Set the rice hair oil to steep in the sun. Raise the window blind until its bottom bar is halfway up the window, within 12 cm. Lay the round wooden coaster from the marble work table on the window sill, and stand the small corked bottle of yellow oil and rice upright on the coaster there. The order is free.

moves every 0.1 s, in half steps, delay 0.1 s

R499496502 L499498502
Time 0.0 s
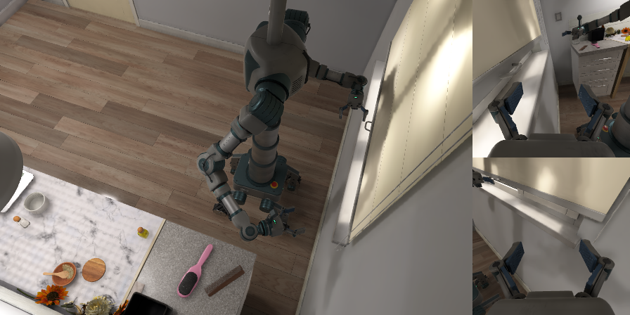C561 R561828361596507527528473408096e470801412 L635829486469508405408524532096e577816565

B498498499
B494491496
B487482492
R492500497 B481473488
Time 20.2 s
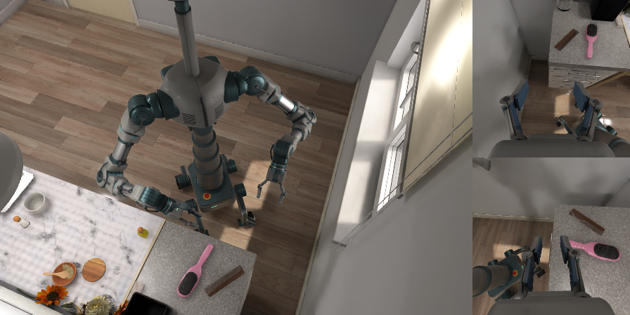C561 R456824359572567482475500403034e359826407 L531824380477567429405500531080e576823482

B502498491
B504496481
B506494468
B507491456
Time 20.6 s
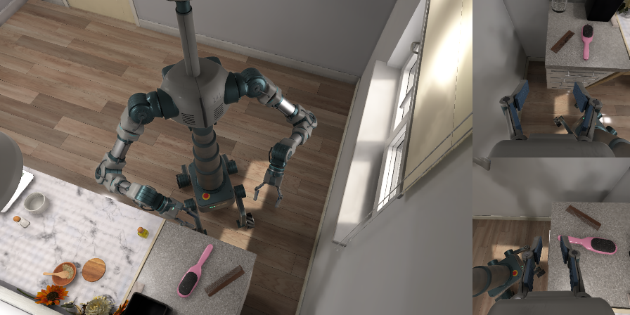C561 R451824358571567479471500404034e357826411 L527824376474567430406500535080e576823477

B509489445
B510487436
B511486430
B511485425
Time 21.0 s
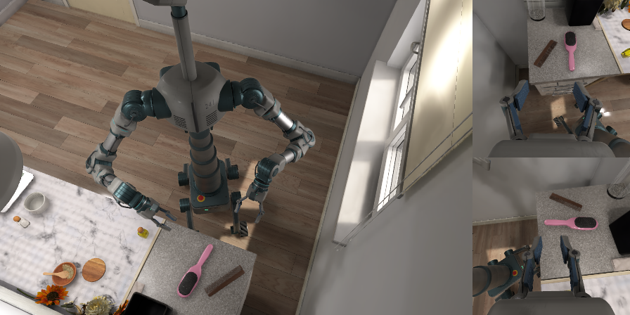C561 R426824355567567467455500411034e344826423 L505824360463567436414500550080e571823454

B512485422
B512485423
B512485425
B511486430
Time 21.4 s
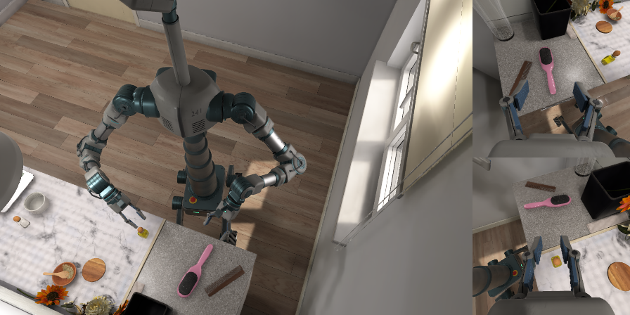C561 R395824358558567453436500423034e330826443 L472824345449567446427500569080e559823421

B510487436
B508489445
B507491456
B505494467
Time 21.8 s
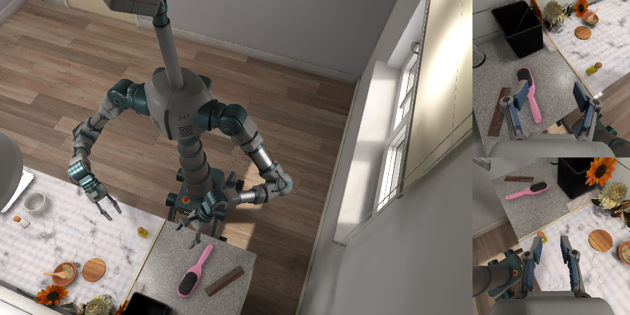C561 R370824366548567443423501436034e322826462 L444824339440567456441500581080e542823397

B503496479
hold
hold
hold
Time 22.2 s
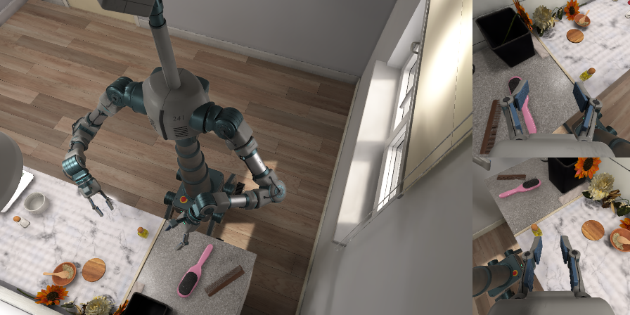C561 R363824369545567441420501440034e320826469 L436824339438567459445500584080e535823390

hold
hold
hold
hold
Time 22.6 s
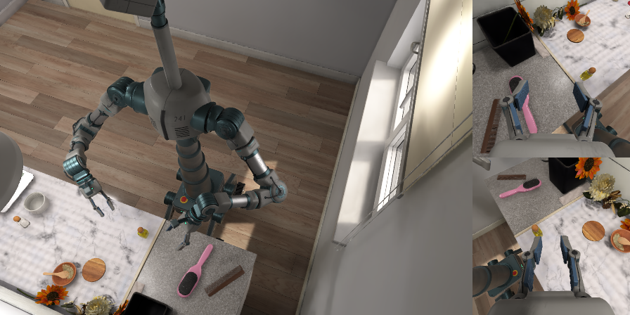C561 R364824369545567441420500440034e320826468 L436824339438567459445500584080e535823390

hold
hold
R496502495 L494504506500502500500
R490510486500502500500 L487512513500506500500
R480520472500504500500 L473526523500510500500
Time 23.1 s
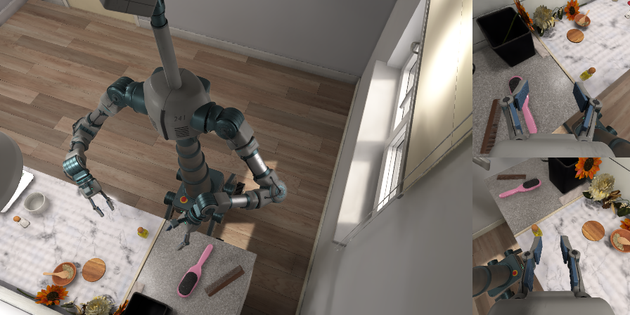C561 R364824368545567441420500440034e320826468 L436825339438567459445500584080e535823390

R472532459500504500500 L460540531500516500500
R461544443500506500500 L446554541500522500500
R453552430497508501500 L436562548499524502500
R449558425497508501500 L431568552499526502500
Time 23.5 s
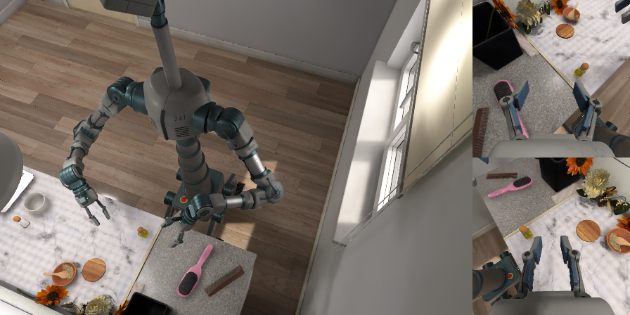C561 R358831359544567440418501442034e322827464 L428833345434567467455500590080e531827392

R449560425499508502500 L431568552500528500500
R449558422499510502500 L434570547500526500500
R450558423497510501500 L437568540499522502500
R461562425497510501500 L445562531499516502500
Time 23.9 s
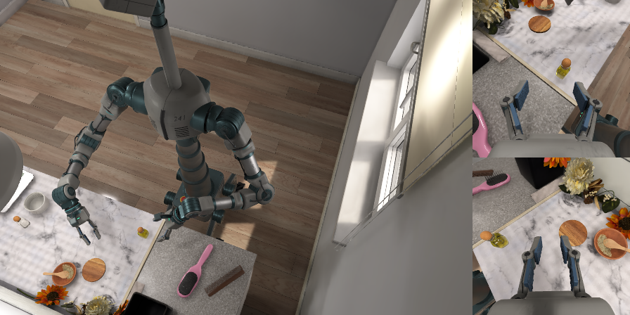C561 R347844342540566437415501447034e326829454 L413849355429567480474500596080e523834394

R469560431499508502500 L458550520500510500500
R483554443 L472534510500506500500
R494544455499504502500 L483520503
R503532471 L494508501
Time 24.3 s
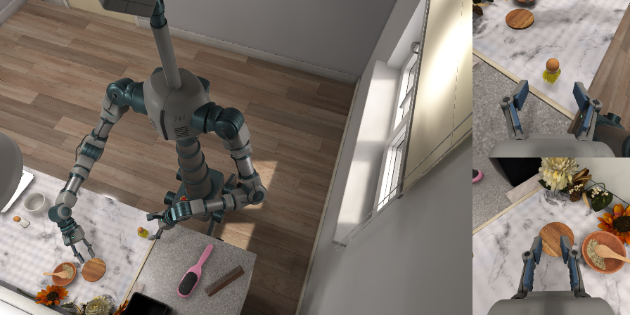C561 R340857327538566435413501450034e332828442 L403861360427567487482500598080e515838396

R507518483
R506506494
hold
hold
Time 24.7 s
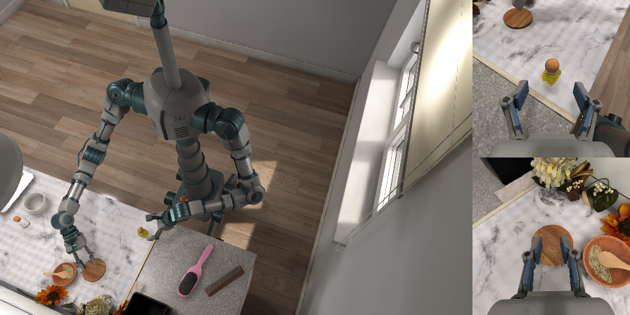C561 R340863323537565434413500451034e335828438 L402862360427567487483500598080e515838396

R503504495 L494502501
R505512489 L488510499
R508520481 L476520496
R509526480 L467528495
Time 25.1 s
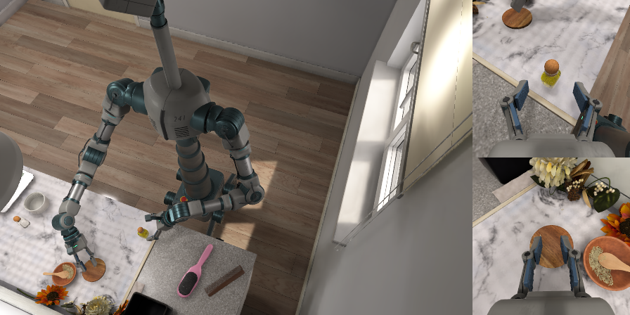C561 R341864321537565434412500452034e336828436 L400863360427567487483500598080e513839396

R507524486 L462530496
R503516495 L466530497
R500508500 L473522497
R501504503 L484512499
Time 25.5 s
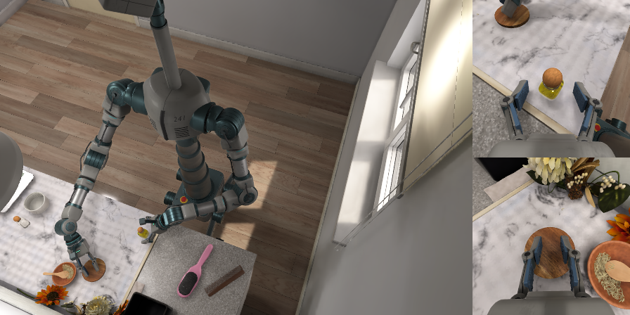C561 R342870318537565434413500452034e339827432 L393870358427567487483500598080e506841396

L493504500
hold
hold
L502498501500500500460
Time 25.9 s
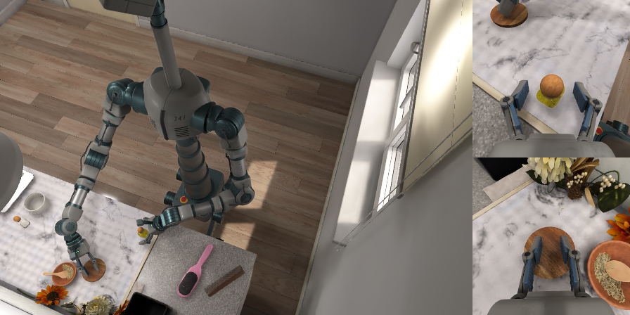C561 R342870318537565433412500452034e340827432 L390872358427567487483500598080e503841396

L502498501500500500460
L502498501500500500460
L500498500500500500460
L500498500500500500460
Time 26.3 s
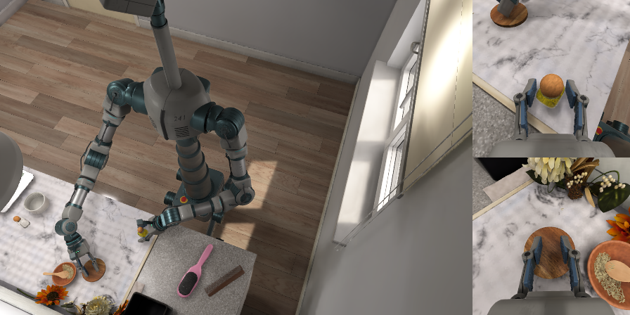C561 R342870318537565433412500452034e340827432 L390872358427567487483500598044e503841396

L502498501500500500490
R502504504 L502496501500500500490
R504504512 L502490501500500500490
R507504522 L500482500
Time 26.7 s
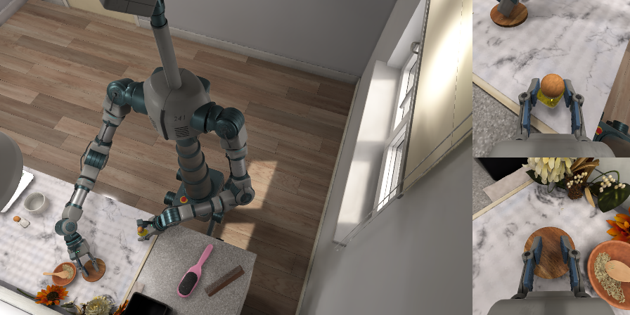C561 R342870318537565433412500452034e340827432 L390872358427567487483500598042e503841396

R509504540 L503466499
R512506557500502500500e484522556 L509452497500498500500
R516506573e483528575 L523438494500494500500
R520506586498500499500e485530586 L537430489500490500500
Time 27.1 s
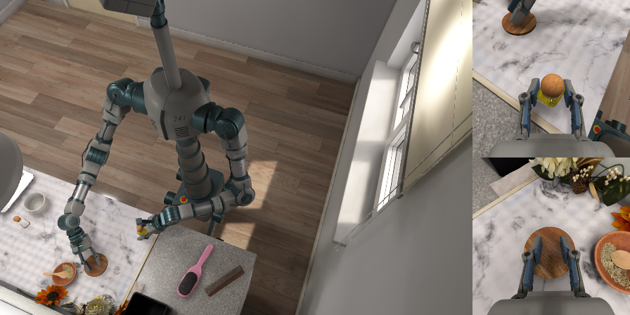C561 R343870325536565433412500452034e337831440 L391867357427567487482500598042e504840395

R524506593 L553428483500488500500
R524506593500500500500 L567426475500484500500
R524506593500500500500 L581430470500480500500
R523506595500500500500 L586432469502478501500
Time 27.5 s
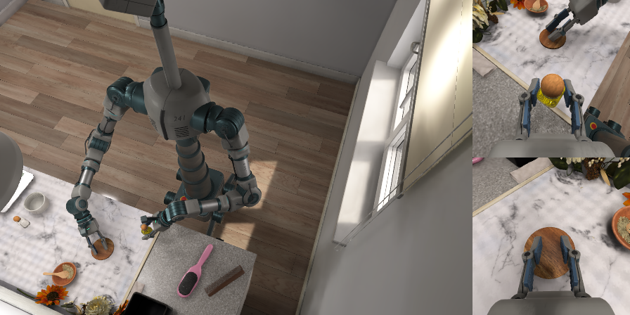C561 R347870343536563431412500453034e335837460 L402852354429567480473500596042e511838393

R523506595500500500500 L587432467502478501500
R524506593500500500500 L587434467500478500500
R524508593500498500500 L584436468500480500500
R523508595500498500500e496482589 L582438468500480500500
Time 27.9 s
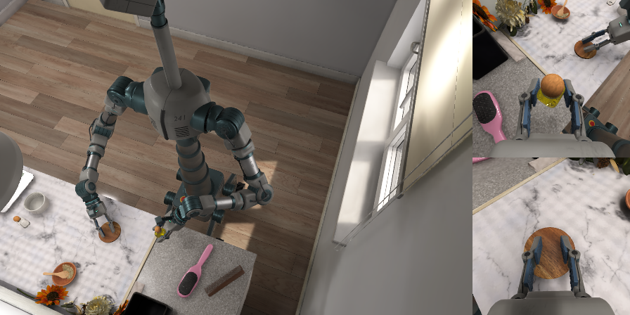C561 R352870363536561429411500454034e334838481 L420837347432567469458500591042e524832392

R523508595500500500500e497476590 L568446474500482500500
R523508591500500500500 L555458479500486500500
R521508579 L536472486500490500500
R516508566502500501500 L523482491
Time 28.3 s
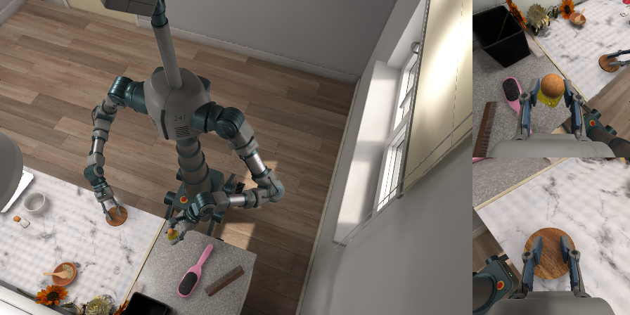C561 R356870382537559428411500454034e334833501 L435826341437566460447500585042e534826392

R512508547 L509490497
R506508531 L503496499500498500500
R503508517
hold
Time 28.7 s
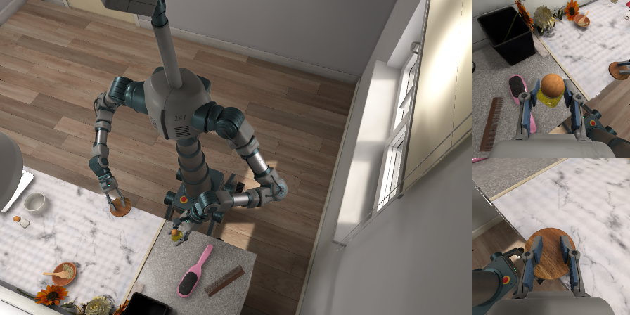C561 R358870391537558427411500455034e335830510 L438824340438566459444500583042e536824392

hold
hold
hold
L499496502
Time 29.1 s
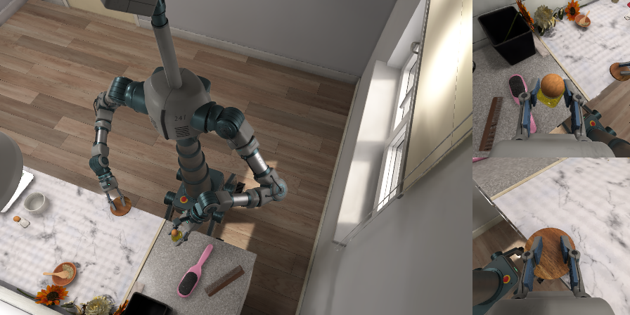C561 R358870392537558427411500455034e335829511 L438824340438566458444500583042e536824392

hold
L498496503
hold
hold
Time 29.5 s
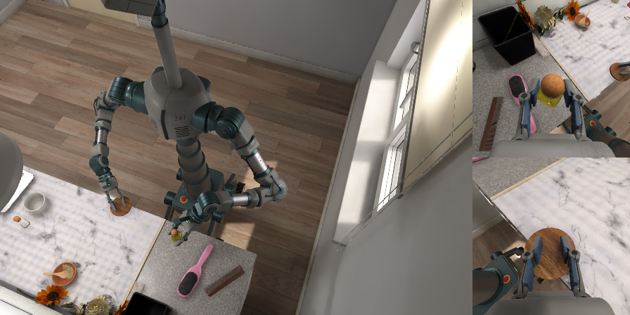C561 R358870392537558427411500455034e335829511 L437824340438566458444500583042e535824392

hold
R501502506501498503500
R501496506498498506500
R502486508494500513500
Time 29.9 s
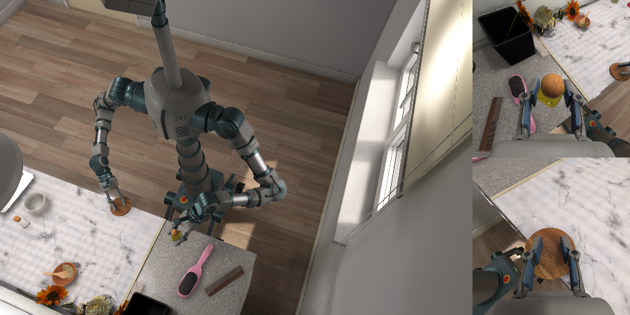C561 R359870392537558427411499455034e335829511 L437824340438566458444500583042e535824392

R504478512489500519500
R507476526485500526500
R509480540483498529500
R510486553482498534500
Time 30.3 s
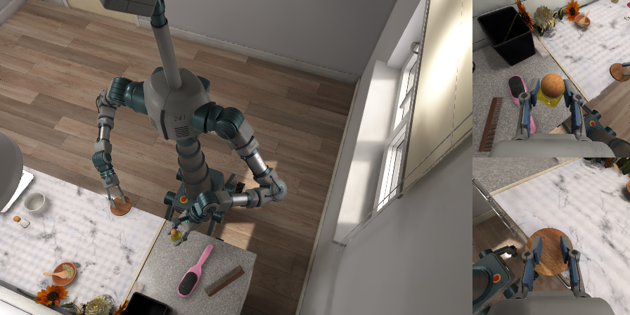C561 R359867395529557423412484455034e339829516 L437824340438566458444500583042e535824392

R510492560481498535500 L502498501
R510500557480498533500
R508504546480498533500
R505508535480498533500
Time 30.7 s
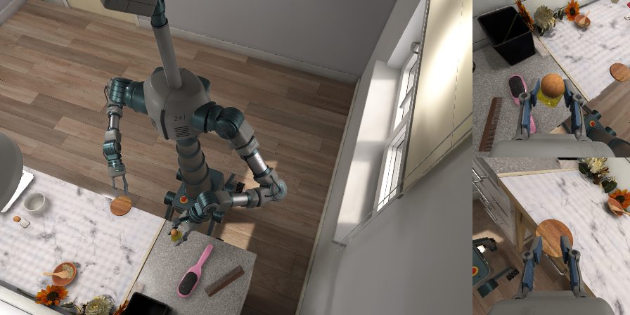C561 R361865406517552416420457458034e348823531 L437824340438566458444500583042e535824392

R504512527480498533500
R503514521482498534500
R500514517481498535500
R501514513479498534500
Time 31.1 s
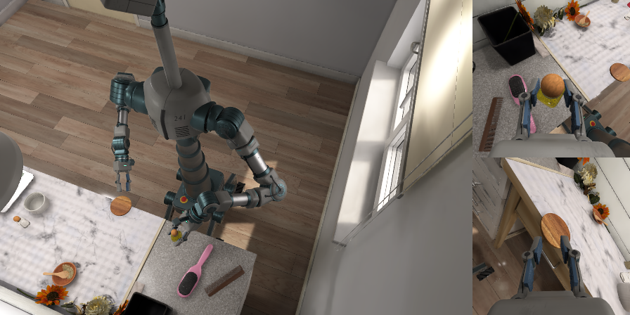C561 R361868412506542410434433464034e357821538 L437824340438566458444500583042e535824392

R501514510480498533500
R499512504482498534500
R498510499482498534500
R500510493480498533500
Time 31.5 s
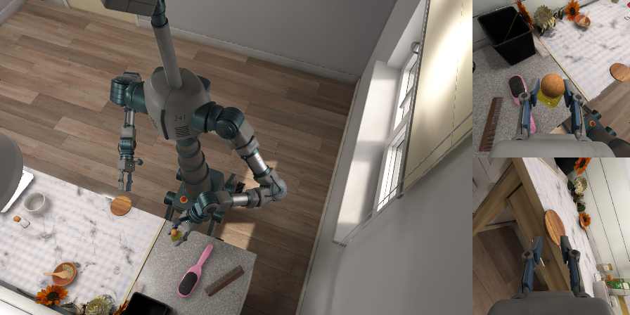C561 R361871414498529404454415475034e365822539 L437824340438566458444500583042e535824392

R501510488480498533500
R499508487482498534500
R499508487483498532500e527528477
R500506483483498529500
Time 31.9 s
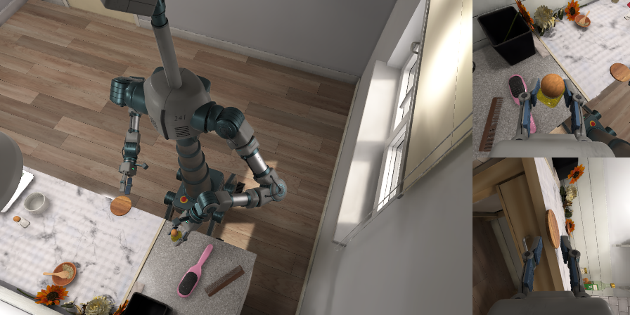C561 R361874412494514401478403487034e371827535 L437824340438566458444500583042e535824392

R498504477486498524500
R498500474490498518500
R498498474492500512500
R498498482494500508500
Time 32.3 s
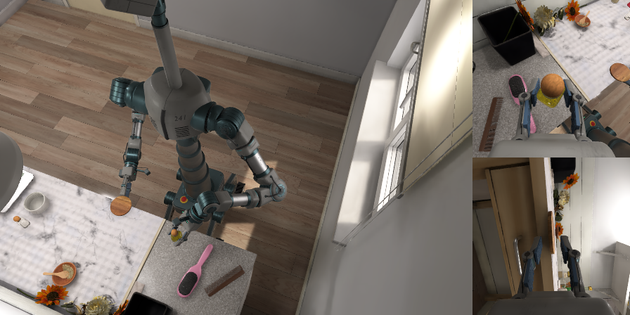C561 R361875407494503400496400497034e374833529 L437824340438566458444500583042e535825392

R499498490
R501498496499500502500
R500498500
hold
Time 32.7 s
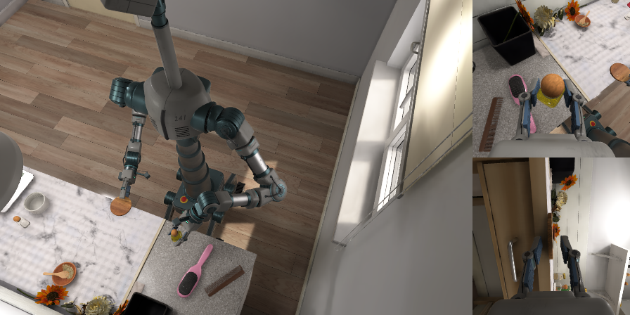C561 R361875404494500400500400500034e374835526 L437824340438566458444500583042e535825392

hold
R499498502500500500466
hold
hold
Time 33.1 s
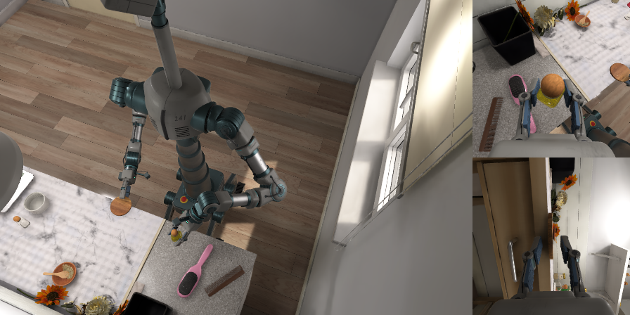C561 R361875404494500400500400500034e374835526 L437824340438566458444500583042e535825392

hold
hold
hold
R501494503
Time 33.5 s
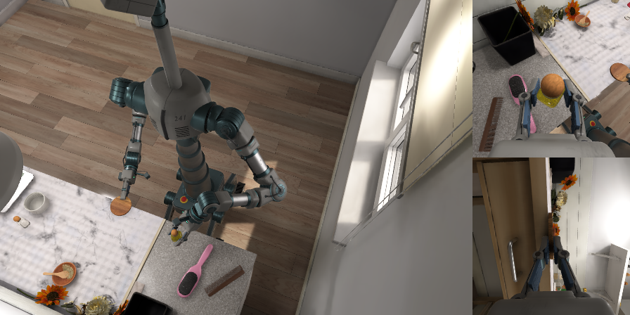C561 R360875403494500400500400500006e374835526 L437824340438566458444500583042e535825392

R501488503
R500476500
R498464492500498500500
R498450482
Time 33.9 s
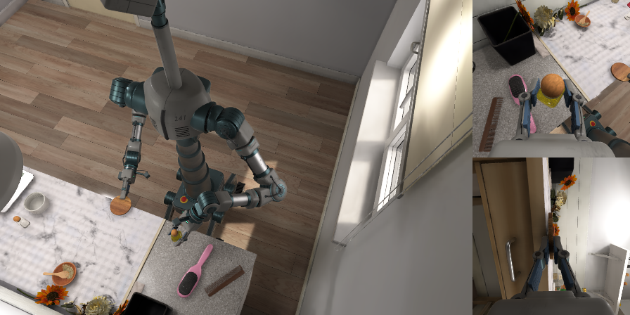C561 R361873403494500400500400500006e374834527 L437824340438566458444500583042e535825392

R495438468499496502500
R492430454499494502500
R491426441498492499500
R490424428498492499500
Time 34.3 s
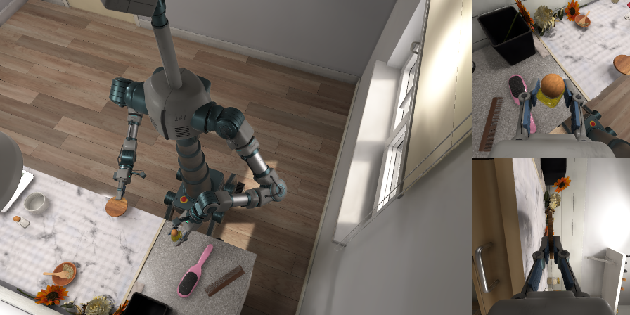C561 R360861397497500400501400500006e369834526 L437824340438566458444500583042e535825392

R490424421500492500500
R490426418500490500500
R491430424500490500500
R491440434500492500500
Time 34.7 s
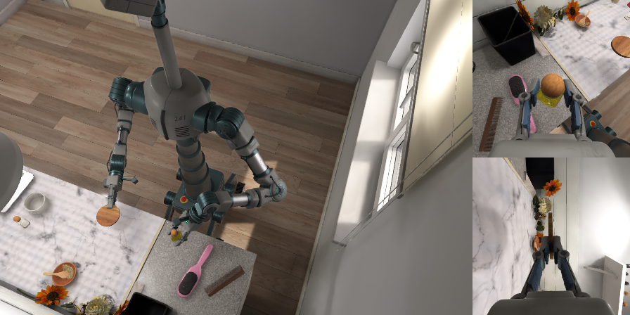C561 R358846380503500400500400500006e356839514 L437824340438566458444500583042e535825392

R493450447500494500500
R494462462
R496474478500496500500
R499484490
